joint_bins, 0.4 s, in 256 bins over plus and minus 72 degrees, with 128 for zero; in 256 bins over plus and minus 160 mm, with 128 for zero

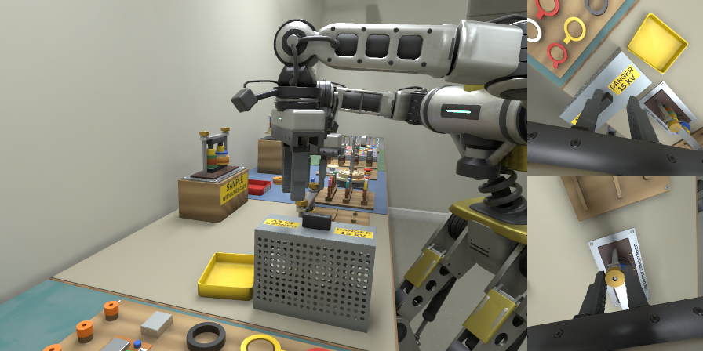R joints 96 25 -91 96 -85 90 -164, 439 -61 134, 0 0 -100, -82 57 0, 25. L joints 106 25 -103 56 106 -93 -151, 578 210 199, 0 0 -100, 1 -100 0, 36. Torso joints 319. Base. Camera 739 704 335, -22 -95 -22, -98 22 2

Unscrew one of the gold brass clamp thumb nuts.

129 128 127 128 129 127 138 0 128 128 128 128 128 128 128 82 128 128 128 128
